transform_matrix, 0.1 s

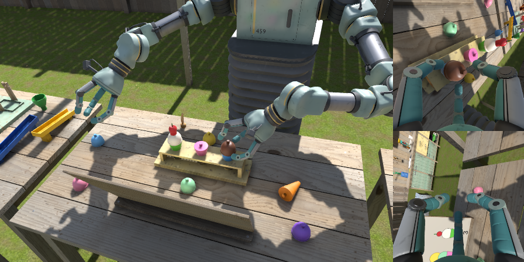R 647 -434 239, 72 -39 -57, -51 27 -82, 40, tips 0 -28 147, 24 14 147, -24 14 146. L 529 -29 123, 18 -69 -70, 17 -68 71, 63, tips 0 39 146, 34 -20 147, -34 -20 147. Base. Camera 1128 149 732, -68 -33 -66, -37 93 -8
right matrix: -0.471 -0.506 0.723 0.647 -0.882 0.271 -0.385 -0.434 -0.001 -0.819 -0.574 0.239; gripper: 0.040; thumb: 0.000 -0.028 0.147; index: 0.024 0.014 0.147; middle: -0.024 0.014 0.146
left matrix: 0.970 0.168 0.176 0.529 0.243 -0.680 -0.692 -0.029 0.003 0.714 -0.700 0.123; gripper: 0.063; thumb: 0.000 0.039 0.146; index: 0.034 -0.020 0.147; middle: -0.034 -0.020 0.147
base: 0.000 0.000 0.000

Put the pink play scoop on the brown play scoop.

right matrix: -0.471 -0.506 0.722 0.647 -0.882 0.270 -0.386 -0.434 0.000 -0.819 -0.574 0.240; thumb: 0.000 -0.029 0.147
left matrix: 0.970 0.168 0.174 0.522 0.242 -0.680 -0.692 0.012 0.003 0.714 -0.700 0.152; gripper: 0.062; middle: -0.035 -0.019 0.147
